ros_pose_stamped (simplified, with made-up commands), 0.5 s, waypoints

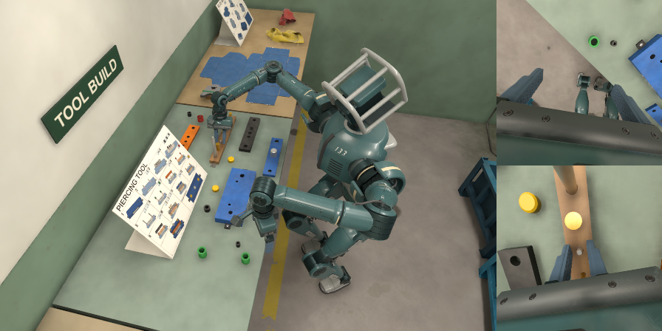R 479 -371 39, 11 23 -97, 91 -42 1, 24. L 493 268 226, 0 0 -100, 0 -100 0, 110. Base. Camera 679 772 1122, -19 -65 -74, -95 30 -2
right_pose: {position: {x: 0.4788, y: -0.3708, z: 0.0390}, orientation: {x: -0.836, y: -0.533, z: -0.111, w: 0.067}}
right_gripper: {position: 0.0243}
left_pose: {position: {x: 0.4929, y: 0.2678, z: 0.2263}, orientation: {x: 1.000, y: 0.001, z: 0.000, w: 0.000}}
left_gripper: {position: 0.1100}
base: {forward: 0.0000, left: 0.0000, turn_left: 0.000}

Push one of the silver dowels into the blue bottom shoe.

right_pose: {position: {x: 0.4787, y: -0.3710, z: 0.0390}, orientation: {x: -0.836, y: -0.533, z: -0.110, w: 0.067}}
right_gripper: {position: 0.0003}
base: {forward: -0.0003, left: -0.0002, turn_left: 0.000}
